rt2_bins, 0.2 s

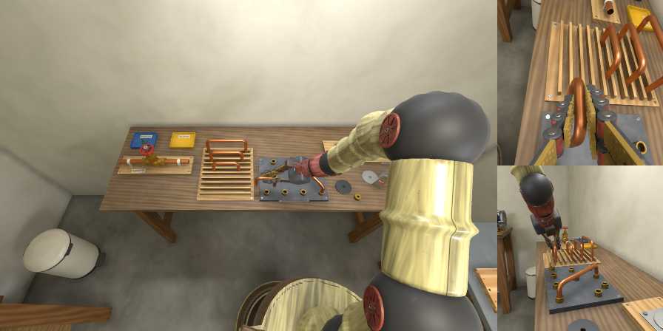R 500 260 991, 1 72 -69, 93 25 28, 13. Camera 45 212 1772, 53 15 -84, 27 -96 0

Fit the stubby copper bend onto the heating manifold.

0 128 100 127 128 128 128 255
